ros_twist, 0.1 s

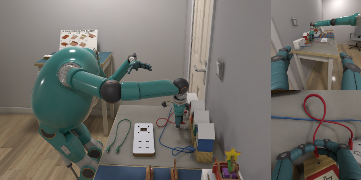R 601 -318 25, 5 30 -95, 20 93 30, 1, tips 0 -11 129, 12 4 132, -12 10 130. L 403 185 147, 25 -97 -7, -96 -24 -13, 126, tips 0 75 145, 12 -74 147, -12 -74 147. Base. Camera 430 -1385 623, -3 93 -37, 100 3 -2

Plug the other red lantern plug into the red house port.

right_twist: {linear: {x: 0.010, y: 0.001, z: 0.001}, angular: {x: 0.00, y: 0.00, z: 0.00}}
right_gripper: {position: 0.000}
right_thumb: {thumb_x: 0.000, thumb_y: 0.000, thumb_z: 0.000}
right_index: {index_x: 0.000, index_y: 0.000, index_z: 0.000}
right_middle: {middle_x: 0.000, middle_y: 0.000, middle_z: 0.000}
left_twist: {linear: {x: 0.000, y: 0.000, z: 0.000}, angular: {x: 0.00, y: 0.00, z: 0.00}}
left_gripper: {position: 0.126}
left_thumb: {thumb_x: 0.000, thumb_y: 0.000, thumb_z: 0.000}
left_index: {index_x: 0.000, index_y: 0.000, index_z: 0.000}
left_middle: {middle_x: 0.000, middle_y: 0.000, middle_z: 0.000}
cmd_vel: {linear: {x: 0.000, y: 0.000}, angular: {z: 0.00}}
